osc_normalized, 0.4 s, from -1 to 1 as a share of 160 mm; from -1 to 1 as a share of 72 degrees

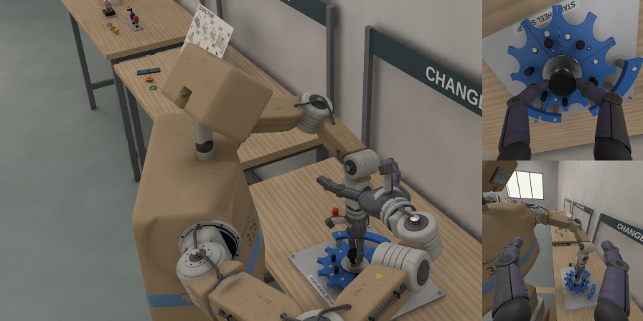R 321 -86 638, -29 95 -7, 96 29 2, 126, tips 0 -74 146, 0 74 147. L 380 268 105, 0 0 -100, -14 99 0, 36, tips 0 26 146, 0 -26 146. Base. Camera 144 -1128 1365, -4 84 -55, 100 0 -7

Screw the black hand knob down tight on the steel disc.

[0.000, 0.000, 0.000, 0.000, 0.000, 0.000, -1.00, 0.000, 0.000, 0.000, 0.000, 0.000, 0.000, -0.001, -0.002, -0.002, 0.000, 0.003, -0.655, 0.67, 0.000, 0.000, 0.000, 0.000, 0.000, 0.000, 0.000, 0.000, 0.000]
